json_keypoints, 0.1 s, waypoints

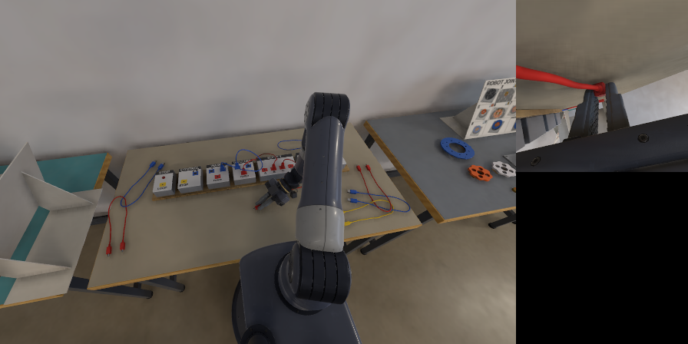R 374 68 17, -25 81 -53, -96 -29 0, 12. Base. Head -10 54. Camera 14 140 770, 58 -10 -81, -18 -98 0
{"arm": {"points": [403.8, -29.4, 80.6, 389.5, 72.7, 17.2, 359.0, 63.6, 17.3]}, "base": [0.0, 0.0, 0.000], "head": [-0.176, 0.943]}

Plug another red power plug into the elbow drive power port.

{"arm": {"points": [404.8, -30.5, 153.7, 390.1, 60.5, 76.2, 370.8, 55.3, 76.3]}, "base": [0.1, -0.2, 0.000], "head": [-0.159, 0.946]}
